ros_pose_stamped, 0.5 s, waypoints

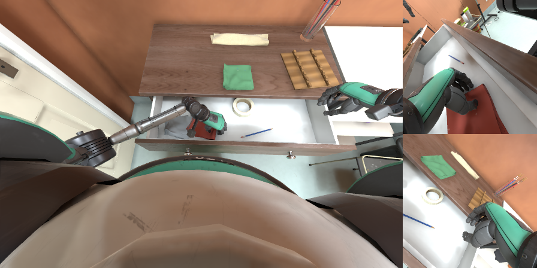R 374 -393 231, 5 2 -100, 96 28 5, 22, tips 15 28 124, 21 65 125, 4 65 125, -12 66 122, -27 68 109. L 329 -31 17, 0 0 -100, 7 100 0, 32, tips 15 -23 125, 21 -69 126, 4 -70 125, -13 -71 122, -28 -73 109. Base. Head 6 66. Camera 93 6 642, 33 4 -94, 10 -100 -1
right_pose: {position: {x: 0.3743, y: -0.3930, z: 0.2305}, orientation: {x: 0.598, y: 0.801, z: 0.021, w: 0.014}}
right_gripper: {position: 0.0224}
right_thumb: {thumb_x: 0.0150, thumb_y: 0.0278, thumb_z: 0.1242}
right_index: {index_x: 0.0210, index_y: 0.0652, index_z: 0.1250}
right_middle: {middle_x: 0.0042, middle_y: 0.0653, middle_z: 0.1253}
right_ring: {ring_x: -0.0121, ring_y: 0.0657, ring_z: 0.1220}
right_little: {little_x: -0.0272, little_y: 0.0679, little_z: 0.1092}
left_pose: {position: {x: 0.3291, y: -0.0306, z: 0.0171}, orientation: {x: -0.036, y: -0.999, z: 0.002, w: 0.000}}
left_gripper: {position: 0.0320}
left_thumb: {thumb_x: 0.0151, thumb_y: -0.0229, thumb_z: 0.1246}
left_index: {index_x: 0.0211, index_y: -0.0695, index_z: 0.1258}
left_middle: {middle_x: 0.0036, middle_y: -0.0702, middle_z: 0.1251}
left_ring: {ring_x: -0.0127, ring_y: -0.0706, ring_z: 0.1218}
left_little: {little_x: -0.0280, little_y: -0.0727, little_z: 0.1094}
base: {forward: 0.0000, left: 0.0000, turn_left: 0.000}
head: {pan: 0.099, tilt: 1.149}

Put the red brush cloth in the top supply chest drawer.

right_pose: {position: {x: 0.3744, y: -0.3930, z: 0.2305}, orientation: {x: 0.598, y: 0.801, z: 0.021, w: 0.014}}
right_gripper: {position: 0.0226}
right_thumb: {thumb_x: 0.0148, thumb_y: 0.0283, thumb_z: 0.1245}
right_index: {index_x: 0.0210, index_y: 0.0658, index_z: 0.1252}
right_middle: {middle_x: 0.0042, middle_y: 0.0660, middle_z: 0.1250}
right_ring: {ring_x: -0.0128, ring_y: 0.0653, ring_z: 0.1218}
right_little: {little_x: -0.0272, little_y: 0.0681, little_z: 0.1092}
left_pose: {position: {x: 0.3291, y: -0.0303, z: 0.0153}, orientation: {x: -0.036, y: -0.999, z: 0.003, w: 0.001}}
left_gripper: {position: 0.0000}
left_thumb: {thumb_x: 0.0149, thumb_y: -0.0320, thumb_z: 0.1238}
left_index: {index_x: 0.0212, index_y: -0.0554, index_z: 0.1253}
left_middle: {middle_x: 0.0036, middle_y: -0.0598, middle_z: 0.1252}
left_ring: {ring_x: -0.0127, ring_y: -0.0581, ring_z: 0.1219}
left_little: {little_x: -0.0276, little_y: -0.0616, little_z: 0.1094}
base: {forward: 0.0001, left: 0.0001, turn_left: 0.000}
